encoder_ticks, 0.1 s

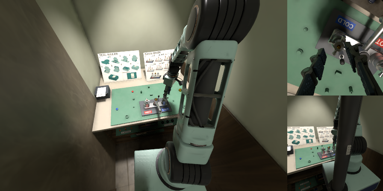R joints 8 27 -4 108 2 45 -63, 486 -89 158, 0 0 -100, -76 65 0, 44. Torso joints 399. Base. Camera -3 129 713, 66 -5 -75, -7 -100 0
2138,2351,2004,3280,2075,2560,1337,44,399,0,0,2048

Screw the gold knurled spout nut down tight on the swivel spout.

2161,2388,1987,3200,2088,2604,1362,44,399,0,0,2048
